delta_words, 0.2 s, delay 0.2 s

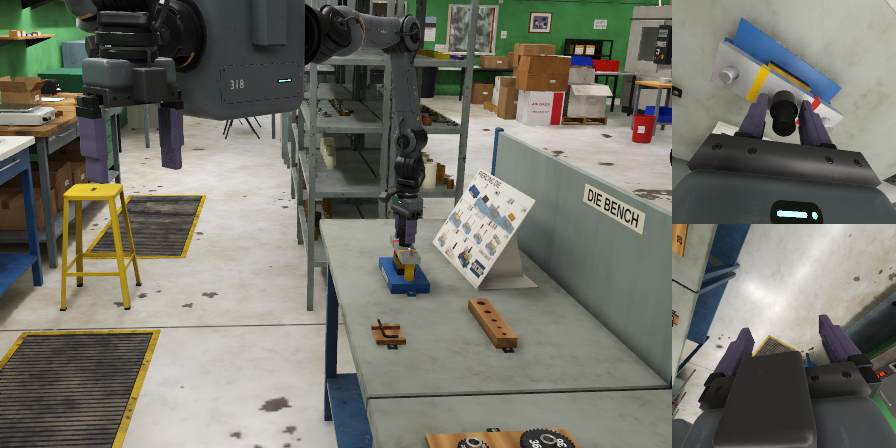R -233 169 773, 0 100 0, -61 0 -79, 94. L 217 597 1841, 0 100 0, -45 0 89, 44. Base. Camera 730, 1 29 96, 100 -3 0

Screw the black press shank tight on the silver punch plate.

L right 0 tipaway 0 close 8 B500500500
